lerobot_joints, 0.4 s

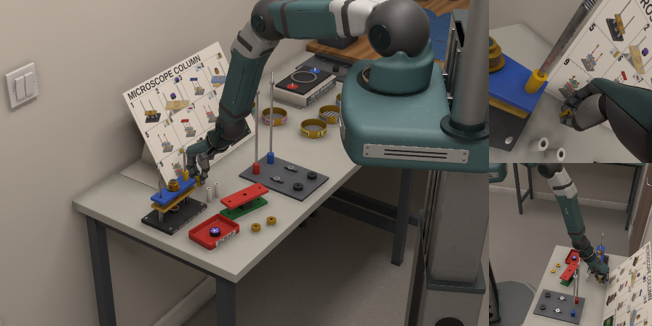R joints 41 97 65 -19 0, 518 -377 36, 0 0 -100, 76 -66 0, 5, tips 15 37 124, 25 56 126, 6 57 125. Torso joints 922. Base. Camera 172 1423 1220, 10 -84 -53, -99 -12 0
{"j1.pos": 41.0, "j2.pos": 96.6, "j3.pos": 65.1, "j4.pos": -18.7, "j5.pos": 0.0, "grip.pos": 5, "thumb_x.pos": 14.8, "thumb_y.pos": 36.7, "thumb_z.pos": 124.4, "index_x.pos": 24.7, "index_y.pos": 55.8, "index_z.pos": 125.9, "middle_x.pos": 6.4, "middle_y.pos": 56.6, "middle_z.pos": 124.8, "t1.pos": 922.0, "forward.pos": 0.0, "left.pos": 0.0, "turn_left.pos": 0.0}

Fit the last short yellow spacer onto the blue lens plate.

{"j1.pos": 40.1, "j2.pos": 80.3, "j3.pos": 83.5, "j4.pos": -20.9, "j5.pos": -0.1, "grip.pos": 0, "thumb_x.pos": 16.8, "thumb_y.pos": 46.5, "thumb_z.pos": 121.5, "index_x.pos": 22.7, "index_y.pos": 49.6, "index_z.pos": 123.9, "middle_x.pos": 6.2, "middle_y.pos": 53.0, "middle_z.pos": 123.3, "t1.pos": 922.0, "forward.pos": 0.0, "left.pos": 0.0, "turn_left.pos": 0.0}
